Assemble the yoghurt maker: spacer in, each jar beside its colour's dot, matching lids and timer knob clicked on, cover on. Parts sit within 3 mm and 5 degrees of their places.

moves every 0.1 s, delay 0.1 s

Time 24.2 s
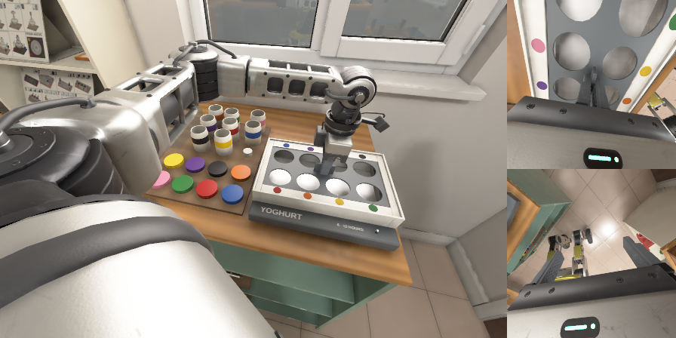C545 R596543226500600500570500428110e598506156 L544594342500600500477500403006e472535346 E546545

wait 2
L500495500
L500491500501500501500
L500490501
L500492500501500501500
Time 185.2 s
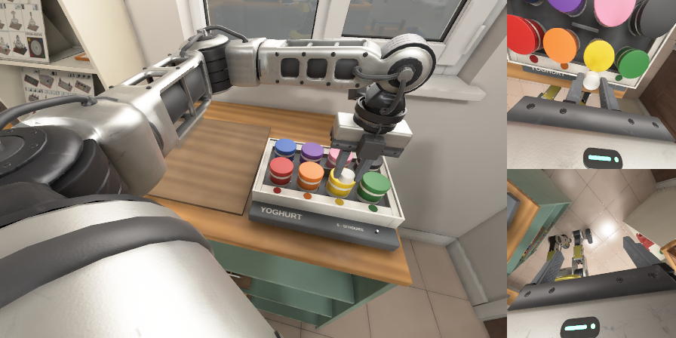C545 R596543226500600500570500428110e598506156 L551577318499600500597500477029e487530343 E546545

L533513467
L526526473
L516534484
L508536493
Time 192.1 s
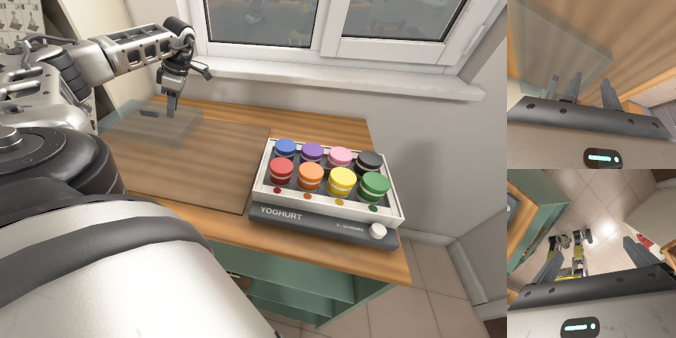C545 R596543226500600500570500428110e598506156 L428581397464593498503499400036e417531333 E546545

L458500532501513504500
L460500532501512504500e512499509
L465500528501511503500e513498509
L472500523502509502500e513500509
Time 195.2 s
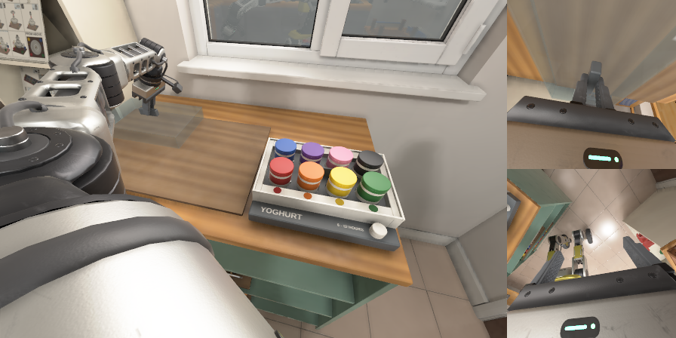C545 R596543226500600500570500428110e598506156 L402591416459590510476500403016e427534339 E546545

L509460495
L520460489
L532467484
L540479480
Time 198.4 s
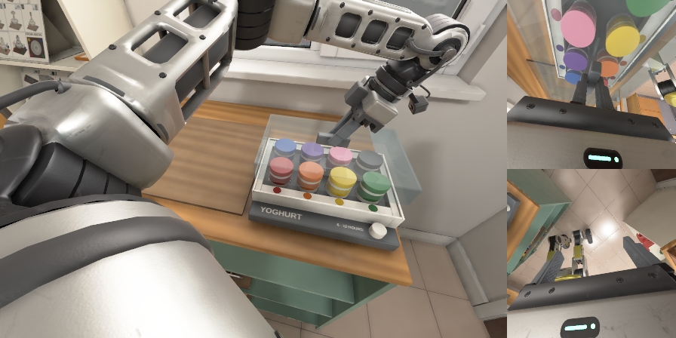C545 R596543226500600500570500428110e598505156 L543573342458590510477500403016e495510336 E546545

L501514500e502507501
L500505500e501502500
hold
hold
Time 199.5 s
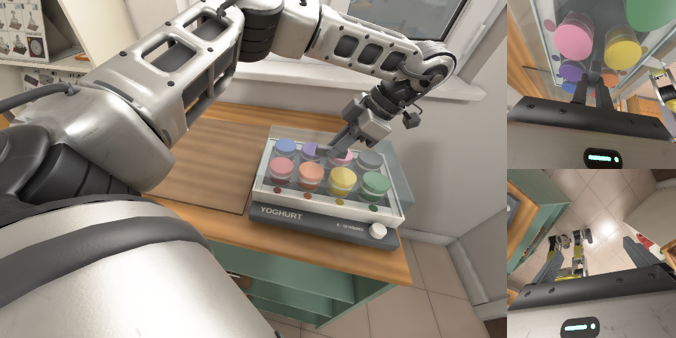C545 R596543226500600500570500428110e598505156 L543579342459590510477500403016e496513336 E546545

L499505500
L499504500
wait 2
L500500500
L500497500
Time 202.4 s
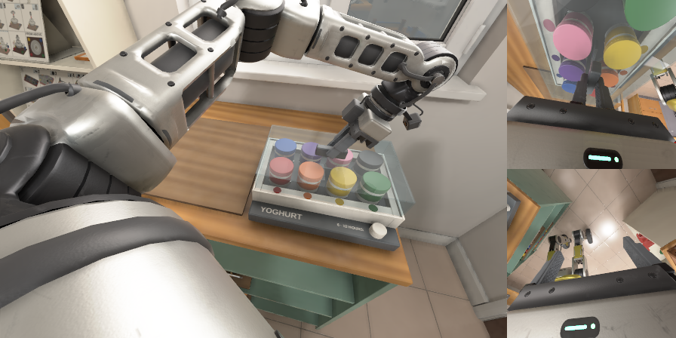C545 R596543226500600500570500428110e598505156 L543578342458590511476500403016e496513336 E546545

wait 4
L500501501500499500500
L499504502
L499505501500499500500
L500505500
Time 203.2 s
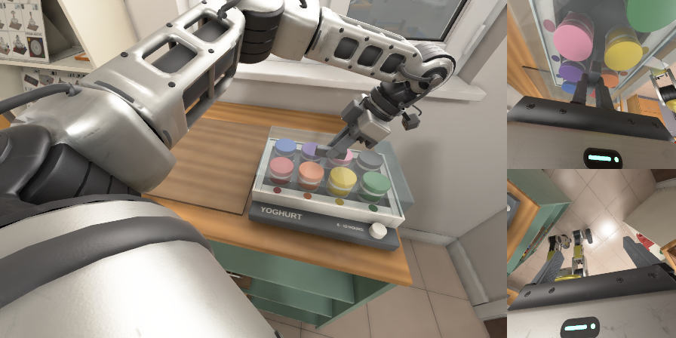C545 R596543226500600500570500428110e598505156 L543579343458590510477500403016e496513336 E546545

hold
hold
hold
L500501501500500500516
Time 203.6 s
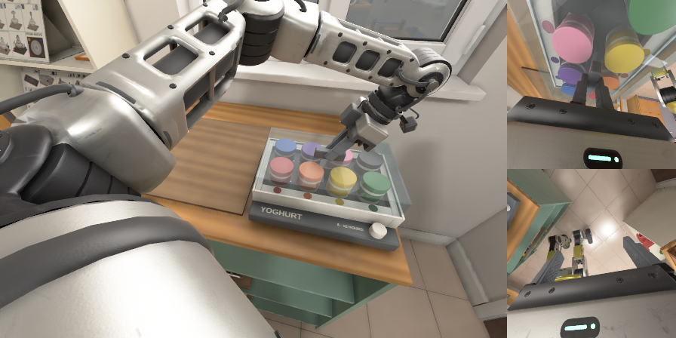C545 R596543226500600500570500428110e598505156 L543580343458590510477500403016e496514336 E546545

hold
hold
hold
L500497499
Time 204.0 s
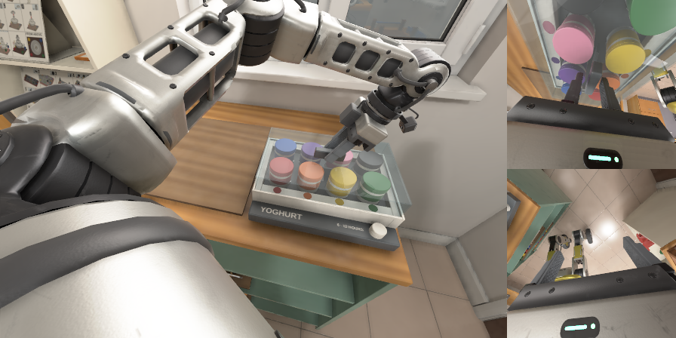C545 R596543226500600500570500428110e598505156 L543580343458590511477501403032e496514336 E546545

L500491499
L500480499500500500540
L499467499500500500540
L498461496500500499537
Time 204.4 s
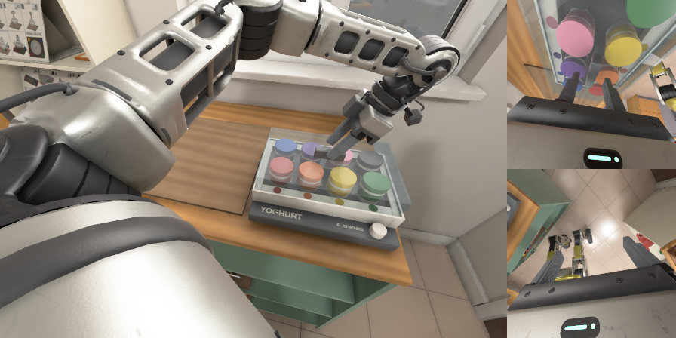C545 R596543226500600500570500428110e598505156 L543572342458590511477501403071e495510336 E546545

L497461491499500498500e491472494
L495466486498499494500e483469495
L494472480497499488500
L492478477496500485500
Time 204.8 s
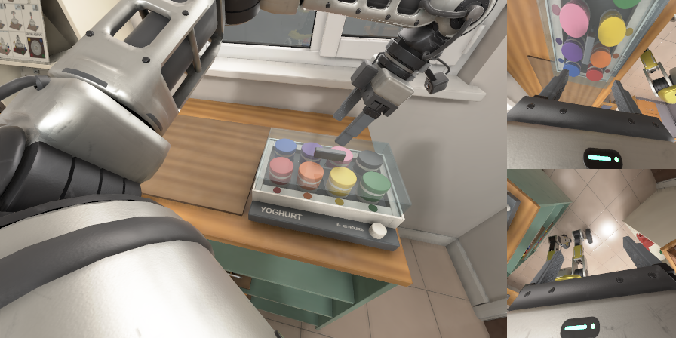C545 R596543226500600500570500428110e598505156 L541557336468594508477501403080e487499335 E546545

L492482475496500485500
L493486477497500488500
L495491484498500492500
L497495492498500496500
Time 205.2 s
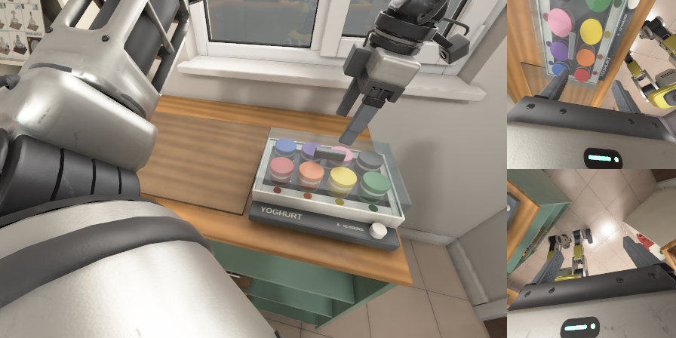C545 R596543226500600500570500428110e598505156 L538551328485599505477501403080e476496337 E546545

L499498497
hold
hold
hold
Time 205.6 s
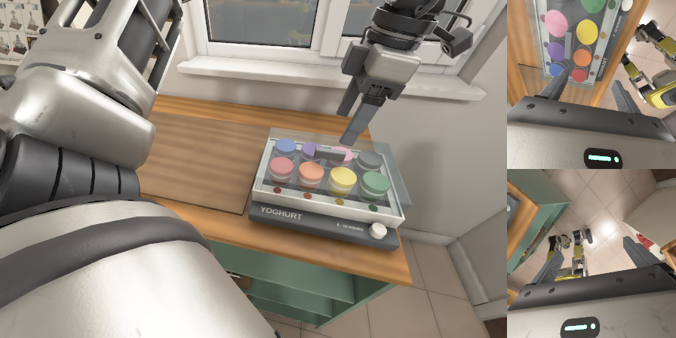C545 R596543226500600500570500428110e598505156 L537550326487599503477500403080e474495337 E546545

hold
hold
hold
hold
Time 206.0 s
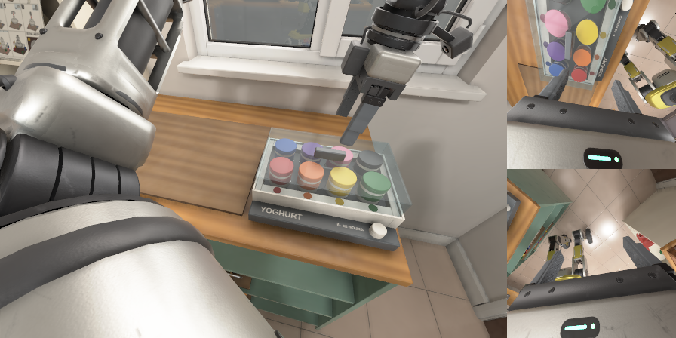C545 R596543226500600500570500428110e598505156 L537550326487599503477500403080e474496337 E546545

hold
hold
hold
hold
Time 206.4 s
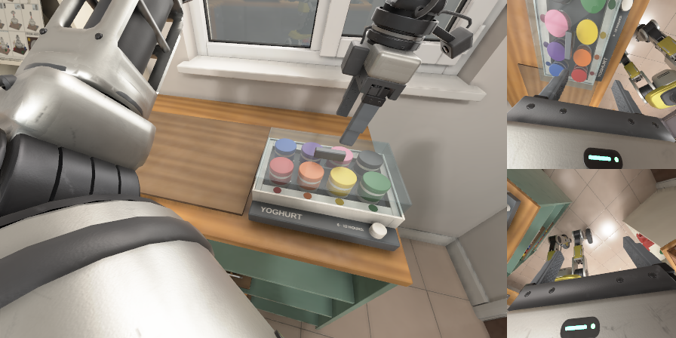C545 R596543226500600500570500428110e598505156 L537550326487599503477500403080e474496337 E546545

done
